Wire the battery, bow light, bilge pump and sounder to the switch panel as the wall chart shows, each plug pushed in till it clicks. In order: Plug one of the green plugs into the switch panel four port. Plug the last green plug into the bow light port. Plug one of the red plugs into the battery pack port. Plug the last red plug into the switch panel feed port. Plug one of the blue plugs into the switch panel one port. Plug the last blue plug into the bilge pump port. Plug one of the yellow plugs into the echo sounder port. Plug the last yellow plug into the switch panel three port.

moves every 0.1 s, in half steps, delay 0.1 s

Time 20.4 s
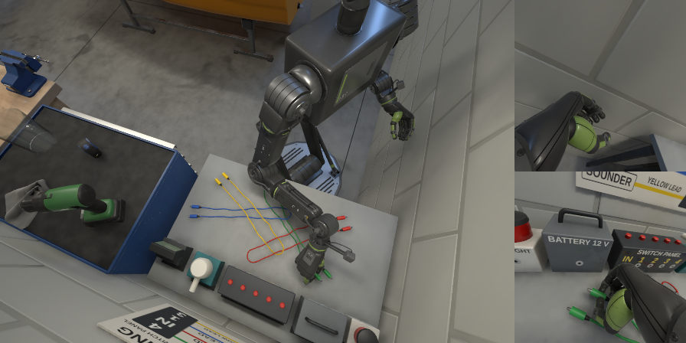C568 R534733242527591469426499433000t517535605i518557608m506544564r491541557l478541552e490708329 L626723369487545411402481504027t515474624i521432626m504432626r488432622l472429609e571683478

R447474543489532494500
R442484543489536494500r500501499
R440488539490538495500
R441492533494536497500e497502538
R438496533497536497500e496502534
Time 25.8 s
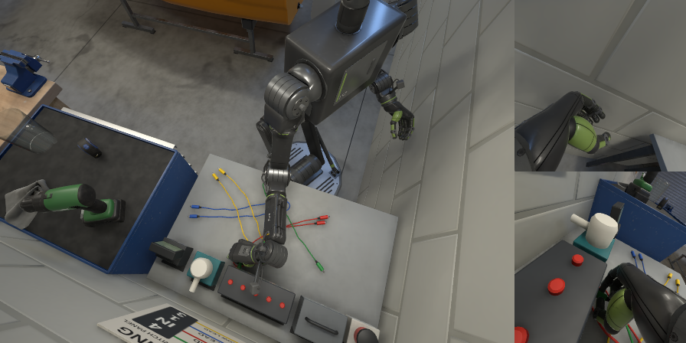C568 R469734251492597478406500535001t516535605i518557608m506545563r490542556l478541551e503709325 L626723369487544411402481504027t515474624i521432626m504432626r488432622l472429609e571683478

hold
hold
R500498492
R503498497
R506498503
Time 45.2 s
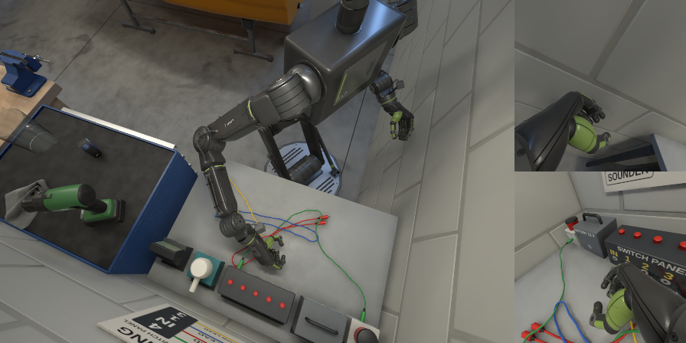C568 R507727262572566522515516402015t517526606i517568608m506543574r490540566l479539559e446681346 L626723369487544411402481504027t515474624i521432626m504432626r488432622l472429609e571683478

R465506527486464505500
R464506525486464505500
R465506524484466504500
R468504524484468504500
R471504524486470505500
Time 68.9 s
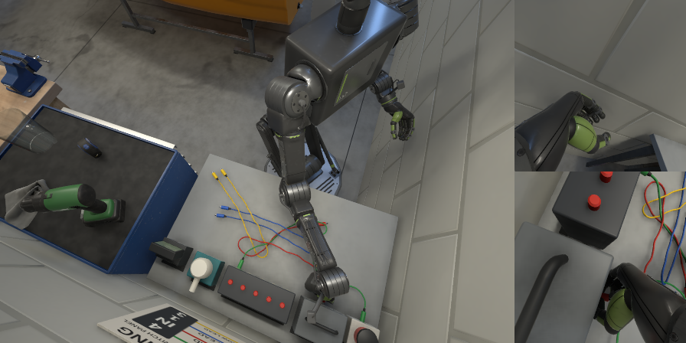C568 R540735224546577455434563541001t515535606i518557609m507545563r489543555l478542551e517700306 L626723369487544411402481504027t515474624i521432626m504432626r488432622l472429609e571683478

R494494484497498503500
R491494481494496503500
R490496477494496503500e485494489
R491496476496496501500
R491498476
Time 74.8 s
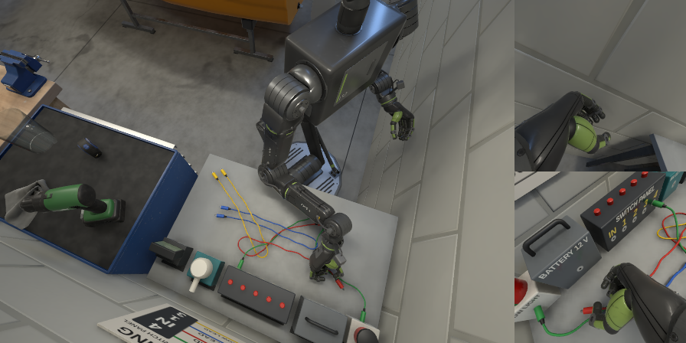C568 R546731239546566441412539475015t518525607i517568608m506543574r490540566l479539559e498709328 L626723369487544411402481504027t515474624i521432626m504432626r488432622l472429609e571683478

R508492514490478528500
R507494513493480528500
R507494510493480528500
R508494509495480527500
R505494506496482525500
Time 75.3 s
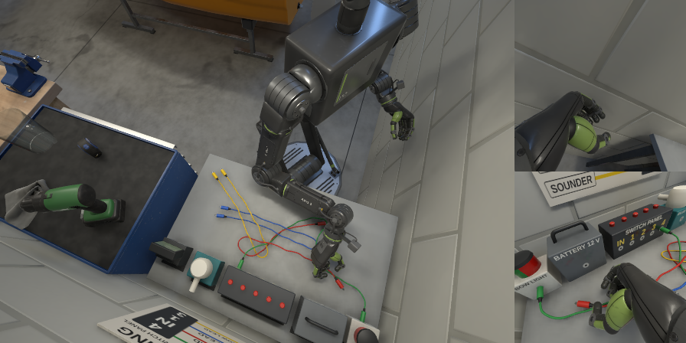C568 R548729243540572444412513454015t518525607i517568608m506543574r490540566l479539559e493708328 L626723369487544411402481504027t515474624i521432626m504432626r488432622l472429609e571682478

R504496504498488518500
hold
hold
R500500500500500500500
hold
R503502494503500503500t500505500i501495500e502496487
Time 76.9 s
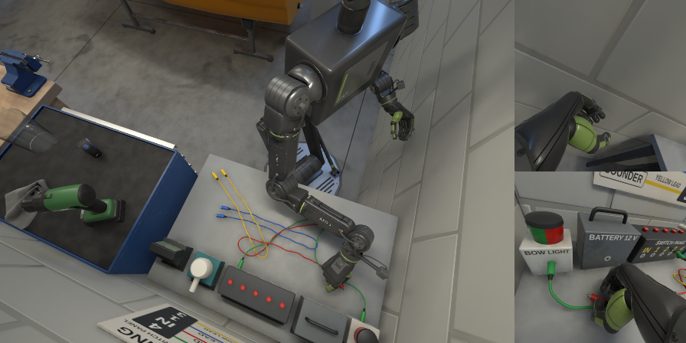C568 R555739235522592467417500444005t518532606i518561607m506543574r490540566l479539559e506704313 L626723369487545411402481504027t515474624i521432626m504432626r488432622l472429609e571682478

R499520501i500501500
R501516501
hold
hold
R499510499
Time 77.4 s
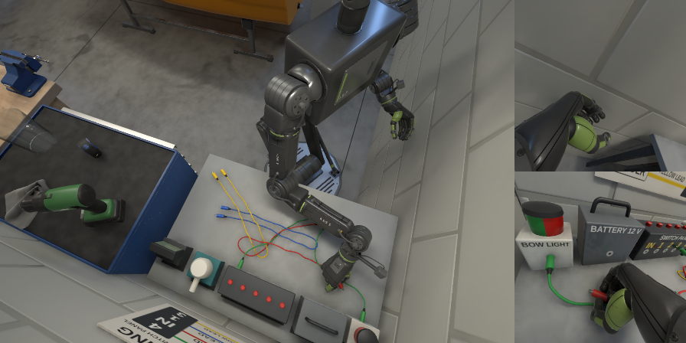C568 R555742235523592467417500444006t518532605i518563608m506543574r490540566l478539560e507704314 L626723369487544411402481504027t515474624i521432626m504432626r488432622l472429609e571682478

Rt499498502
Rt499504502i500495500
hold
Rt499499501i500495500
R496510498t500501499i501497498r500500499
Rt500509496i502490494m500500497r500500497l501500498
Rt501517492i503484489l501500497
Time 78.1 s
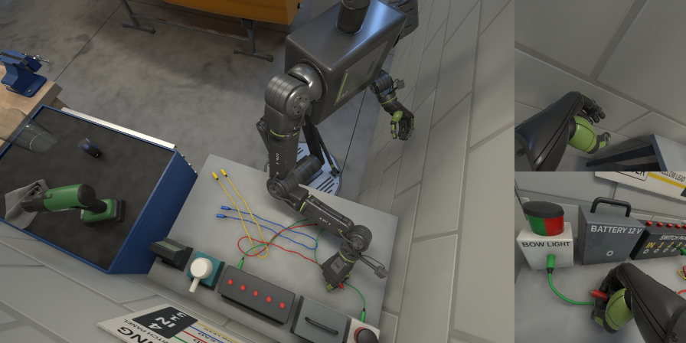C568 R555742235523592467417500444003t518533605i518559608m506543574r490540566l478539560e507704314 L626723369487544411402481504027t515474624i521432626m504432626r488432622l472429609e571682478

Rt502519491i504483489m500500497r500500497
R496506498i503483489m500500497r500500497l501500497
R496504498m500500497r500500497
R496502498m500500497r500500497l500500498
Rt502519490i504482489m500500497r500500497l500500498e495498494
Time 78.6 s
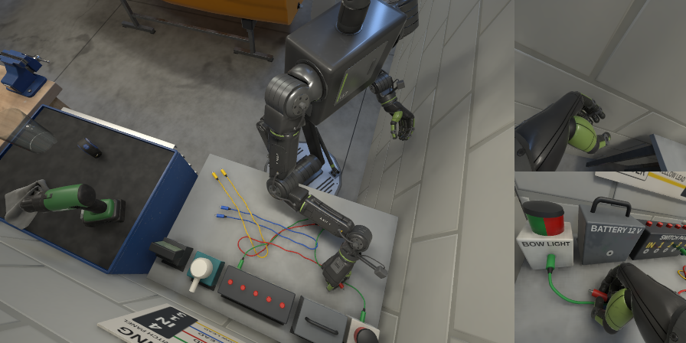C568 R555742235523592467417500444001t519534605i519557607m506543569r490540561l479539556e507704314 L626723369487544411402481504027t515474624i521432626m504432626r488432622l472429609e571682478

hold
Rt502520489i504482488m500500497r500501497l500501498
hold
hold
Rm500501498r499501499l500501499
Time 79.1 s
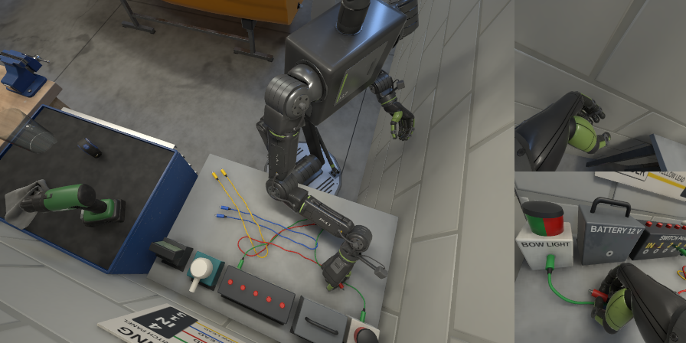C568 R555742235523592467417500444001t519535606i518557608m506543565r490541557l479540553e506704313 L626723369487544411402481504027t515474624i521432626m504432626r488432622l472429609e571683478

R497494497
R496472498500502500500
R497452500499506493500i504482488m500501499r500502499l500501499
R496450504496512481500
R491460508494518476500
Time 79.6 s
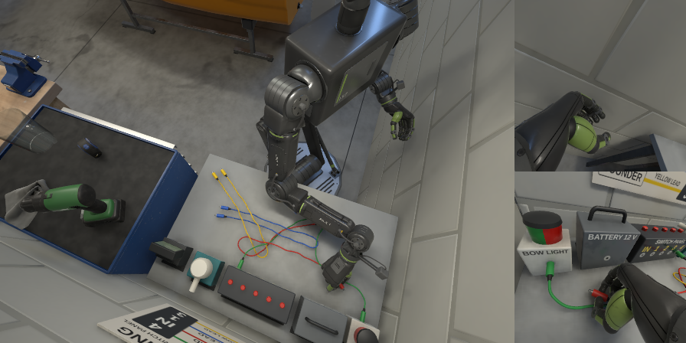C568 R555737235524591466416502446001t518535606i518557608m506545563r490542556l478541551e506704313 L626723369487545411402481504027t515474624i521432626m504432626r488432622l472429609e571683478

R491470508494522473500
R491478508494522470500
R491484508494522470500
R491486508495524472500e496510522
R493490507495524472500
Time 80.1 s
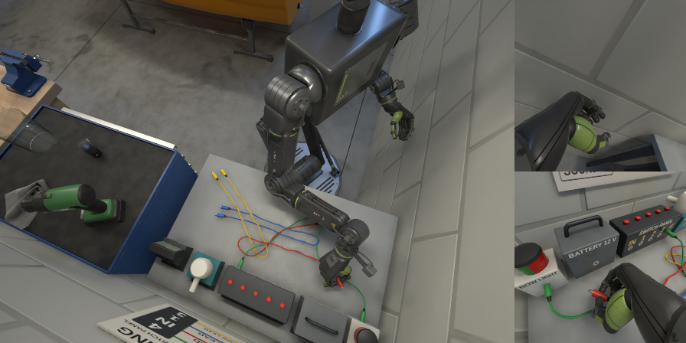C568 R553728236539580455410523462001t518535606i518557608m506545562r490543556l478542551e505707319 L626723369487544411402481504027t515474624i521432626m504432626r488432622l472429609e571683478

R491492505497526473500
R491498505501526475500
R491502505504528475500
R491506502508528476500
R490508501511528479500e506498495
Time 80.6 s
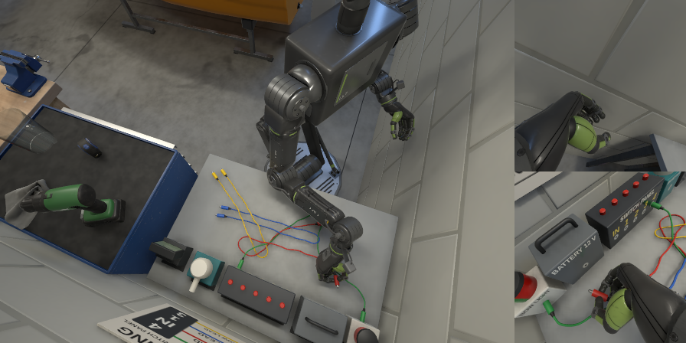C568 R550727238546569444413546485001t518535606i518557608m506545562r490543556l478542551e508709325 L626723369487544411402481504027t515474624i521432626m504432626r488432622l472429609e571683478

R489512500513530482500e501494483
R489516500518530484500e515496489
R492518500518528484500
R493514498515524486500
R494510500512518489500
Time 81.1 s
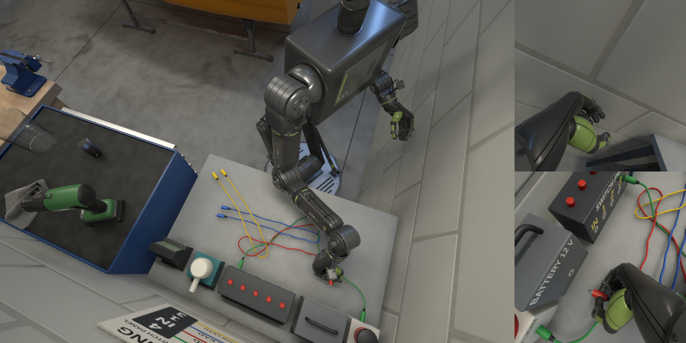C568 R547731237542568440423561515001t518535606i518557608m506545562r490543556l478542551e512709323 L626723369487545411402481504027t515474624i521432626m504432626r488432622l472429609e571683478

R496506501509512492500
hold
R499500499501502499500
hold
hold
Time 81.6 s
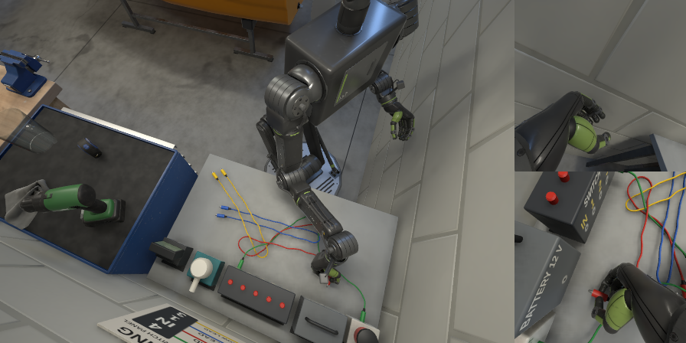C568 R546733237541570441429565527001t518535606i518557608m506545562r490543556l478542551e515708323 L626723369487544411402481504027t515474624i521432626m504432626r488432622l472429609e571683478

R501498501
hold
hold
hold
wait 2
R494502484499500501500
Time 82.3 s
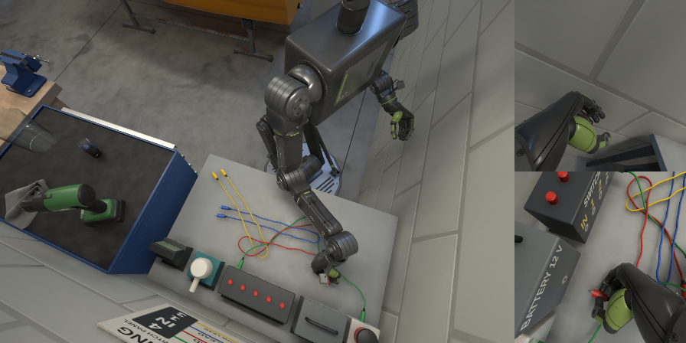C568 R546733237541570441429565527001t518535606i518557608m506545562r490543556l478542551e515708323 L626723369487544411402481504027t515474624i521432626m504432626r488432622l472429609e571683478

R486504470499498501500
R483506461499498501500
R483504458496498501500
R486502464
R488500473
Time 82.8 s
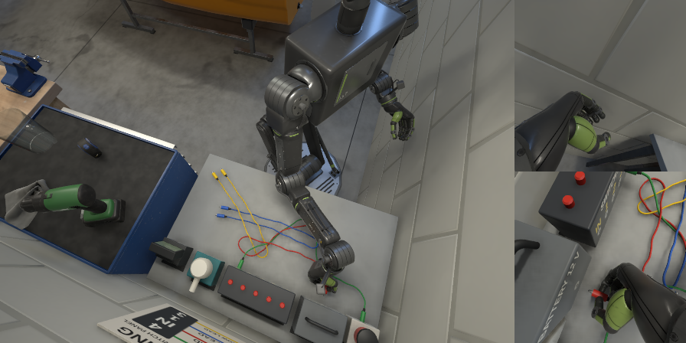C568 R543734229541569440428565525001t518535606i518557608m506545562r490543556l478542551e514707318 L626723369487545411402481504027t515474624i521432626m504432626r488432622l472429609e571683478

R492498483
R495498488
R498496491
R497494494
R496496493
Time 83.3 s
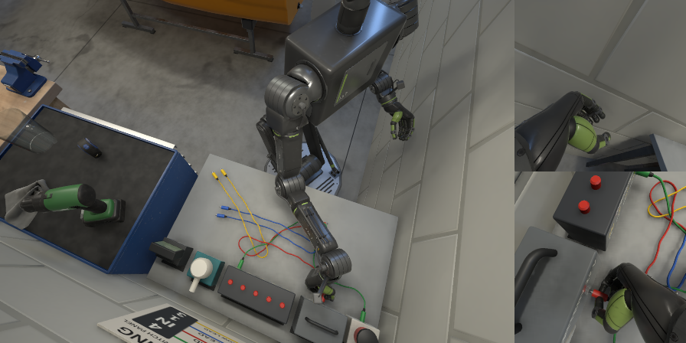C568 R541734224541569440428565524001t518535606i518557608m506545562r490543556l478542551e514705315 L626723369487544411402481504027t515474624i521432626m504432626r488432622l472429609e571683478

R496498493500500500500
R496498493
hold
hold
hold
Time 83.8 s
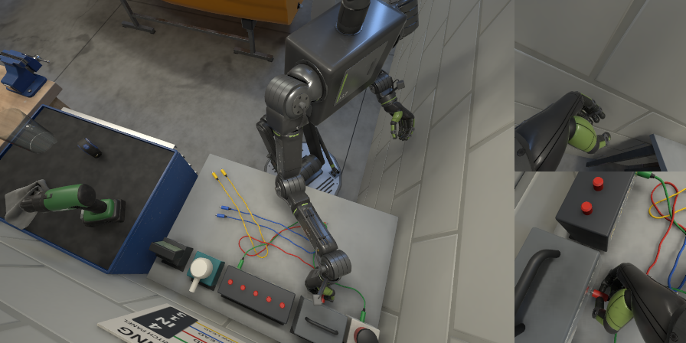C568 R540734224541569440428564524001t517535606i518557608m506545562r490543556l478542551e514705314 L626723369487544411402481504027t515474624i521432626m504432626r488432622l472429609e571683478

R496498490
R495496483
R492496480500502500500
R492496477e494490481
R491498476500502500500
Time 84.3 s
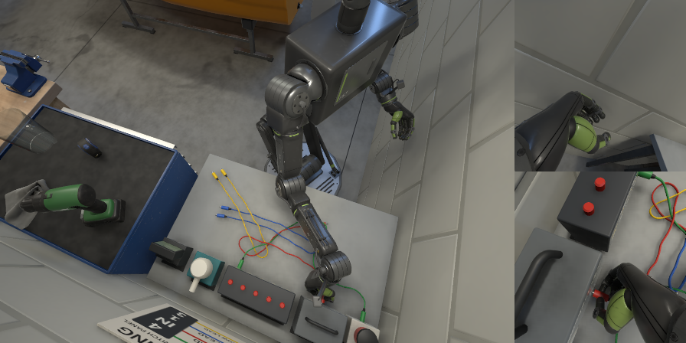C568 R540734223541569441428564525001t516535606i518557608m506545562r490543556l478542551e514704313 L626723369487544411402481504027t515474624i521432626m504432626r488432622l472429609e571683478

R491496476
hold
hold
R495496486
R498498491
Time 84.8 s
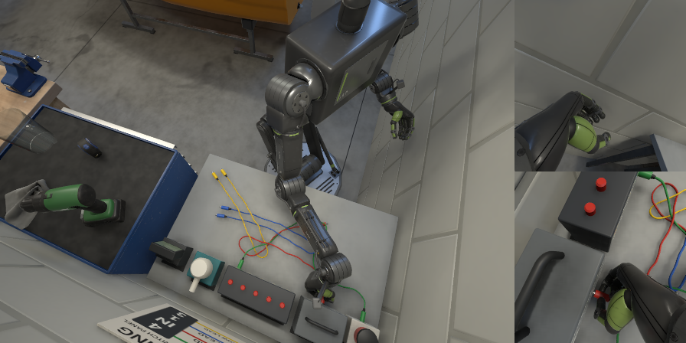C568 R540734222541570441428564526001t514536605i518558608m506545562r490543556l478542551e513703312 L626723370487544411402481504027t515474624i521432626m504432626r488432622l472429609e571683478

R500498497
R500500503
hold
R500500500
hold
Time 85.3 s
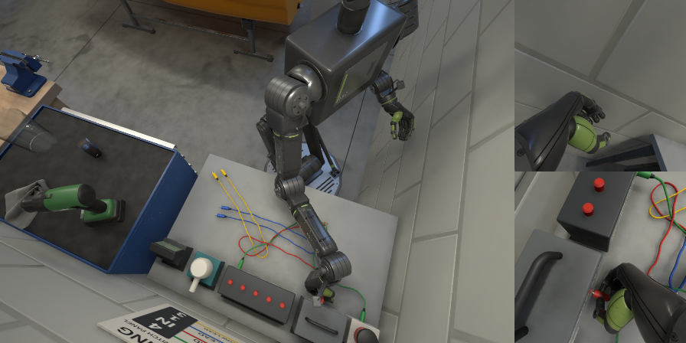C568 R540734223541569440428564526001t516535606i518557608m506545562r490543556l478542551e513704313 L626723369487544411402481504027t515474624i521432626m504432626r488432622l472429609e571683478

hold
Rt502511495i502490495
Rt499500500i500499500
Rt500498500i500502500
Rt500495502i499504500
Rt501493499i499509499m500499503r500499502l500499501
Rt501492500m500499506r500496504l501497503
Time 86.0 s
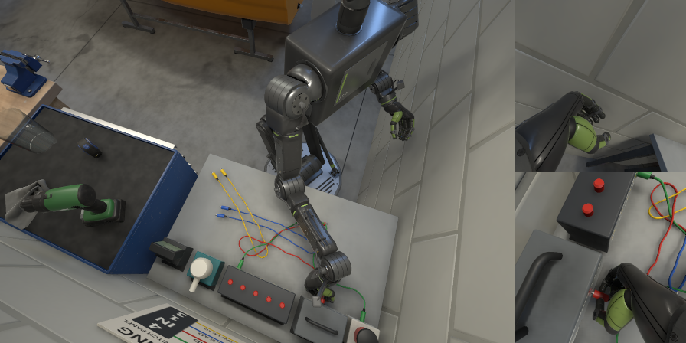C568 R540734223541569440428564526005t516533606i518560609m506545562r490543556l478542551e513704313 L626723369487544411402481504027t515474624i521432626m504432626r488432622l472429609e571683478

Rt501497499i499504499r500499505l500499504
Rt501500501m500500506r500499503l500499503
R500498503503498497500t501502500i500499500m500500506r500500502l500501504
R503498506507496496500r500500502l501499504
R503500506510494496500m500500503r500500502l501499504
